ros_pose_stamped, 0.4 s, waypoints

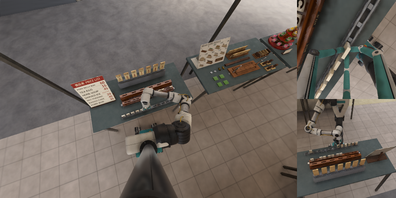R 342 -51 67, 0 0 -100, -99 -14 0, 14, tips 0 -12 200, 12 8 200, -12 7 200. Base. Camera 32 -18 1158, 35 -7 -93, -20 -98 0
pose: {position: {x: 0.3424, y: -0.0512, z: 0.0666}, orientation: {x: -0.756, y: 0.655, z: 0.001, w: 0.001}}
gripper: {position: 0.0141}
thumb: {thumb_x: 0.0000, thumb_y: -0.0124, thumb_z: 0.1999}
index: {index_x: 0.0120, index_y: 0.0076, index_z: 0.2004}
middle: {middle_x: -0.0115, middle_y: 0.0074, middle_z: 0.1996}
base: {forward: 0.0000, left: 0.0000, turn_left: 0.000}

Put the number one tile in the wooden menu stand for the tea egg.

pose: {position: {x: 0.3834, y: -0.0243, z: 0.1040}, orientation: {x: -0.756, y: 0.655, z: 0.001, w: 0.000}}
gripper: {position: 0.0000}
thumb: {thumb_x: 0.0000, thumb_y: -0.0091, thumb_z: 0.1989}
index: {index_x: 0.0111, index_y: 0.0030, index_z: 0.1994}
middle: {middle_x: -0.0093, middle_y: 0.0022, middle_z: 0.1984}
base: {forward: 0.0000, left: 0.0002, turn_left: 0.000}
